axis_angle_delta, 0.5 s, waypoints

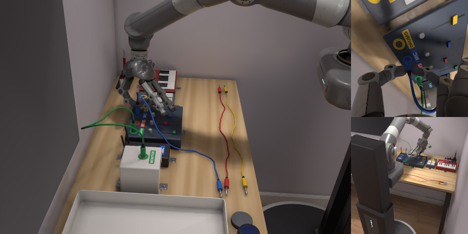R 750 29 881, -3 23 -97, -95 31 10, 10, tips 0 -19 158, 30 124 157, 0 14 160, -30 124 157. Base. Camera 436 1126 1564, 13 -83 -54, -98 -18 4

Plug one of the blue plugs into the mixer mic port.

position: -0.2 0.1 -0.4; gripper: 0.0; thumb: 0.0 2.3 -1.5; index: 0.0 -1.5 1.2; middle: 0.0 -3.3 -2.5; ring: 0.0 -1.5 1.1
base: 0.0 0.0 0.0
